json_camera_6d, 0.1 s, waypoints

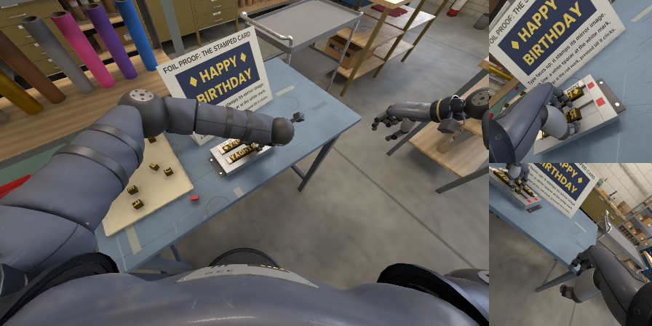R 456 -102 612, -3 49 87, -62 -70 37, 21, tips 15 22 125, 15 72 126, 7 43 74, -10 40 66, -21 39 59. L 33 -66 688, -3 49 87, 61 70 -37, 19, tips 15 -24 124, 15 -72 126, 6 -43 70, -10 -40 60, -22 -40 54. Base. Camera 600, 0 -52 -85
{"right": {"position": [0.456, -0.102, 0.612], "rotation": [-0.787, 0.525, -0.324, -0.616, -0.695, 0.370], "gripper": 0.021, "thumb": [0.015, 0.022, 0.125], "index": [0.015, 0.072, 0.126], "middle": [0.007, 0.043, 0.074], "ring": [-0.010, 0.040, 0.066], "little": [-0.021, 0.039, 0.059]}, "left": {"position": [0.033, -0.066, 0.688], "rotation": [0.791, -0.522, 0.318, 0.611, 0.701, -0.368], "gripper": 0.019, "thumb": [0.015, -0.024, 0.124], "index": [0.015, -0.072, 0.126], "middle": [0.006, -0.043, 0.070], "ring": [-0.010, -0.040, 0.060], "little": [-0.022, -0.040, 0.054]}, "base": [0.000, 0.000, 0.000]}

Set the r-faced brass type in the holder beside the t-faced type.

{"right": {"position": [0.456, -0.102, 0.612], "rotation": [-0.784, 0.530, -0.323, -0.620, -0.692, 0.369], "gripper": 0.021, "thumb": [0.015, 0.022, 0.125], "index": [0.015, 0.072, 0.125], "middle": [0.007, 0.044, 0.074], "ring": [-0.010, 0.040, 0.065], "little": [-0.021, 0.040, 0.059]}, "left": {"position": [0.033, -0.072, 0.680], "rotation": [0.797, -0.516, 0.315, 0.604, 0.706, -0.370], "gripper": 0.025, "thumb": [0.015, -0.017, 0.125], "index": [0.015, -0.072, 0.125], "middle": [0.006, -0.044, 0.073], "ring": [-0.010, -0.040, 0.063], "little": [-0.021, -0.040, 0.059]}, "base": [0.000, 0.000, 0.000]}
